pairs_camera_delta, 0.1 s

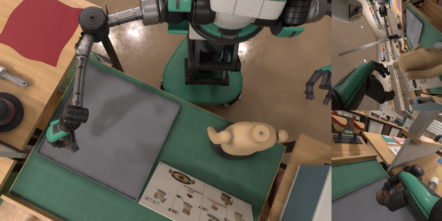R -379 123 1026, 3 41 91, -99 17 -4, 17, tips 16 29 124, 23 58 125, 6 63 125, -10 42 56, -22 42 51. L 497 -41 881, -29 95 9, 94 26 22, 46, tips 15 -17 125, 24 -77 126, 6 -78 125, -10 -40 66, -21 -39 60. Base. Camera 1187, 0 -20 -98

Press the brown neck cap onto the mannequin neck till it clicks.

R: position x=+49 y=-2 z=-29 rotation rx=+0.0 ry=-0.9 rz=-4.4 grip=-14 thumb thumb_x=+0 thumb_y=+10 thumb_z=-3 index index_x=-1 index_y=-2 index_z=-1 middle middle_x=+0 middle_y=-7 middle_z=-3 ring ring_x=+0 ring_y=+0 ring_z=+0 little little_x=+1 little_y=-1 little_z=+0 | L: position x=+0 y=+0 z=+0 grip=+1 thumb thumb_x=+0 thumb_y=+0 thumb_z=+0 middle middle_x=+0 middle_y=+1 middle_z=+0 ring ring_x=+0 ring_y=+0 ring_z=-1 little little_x=+0 little_y=+0 little_z=-1 | base forward=+0 left=+0 turn_left=+0.0
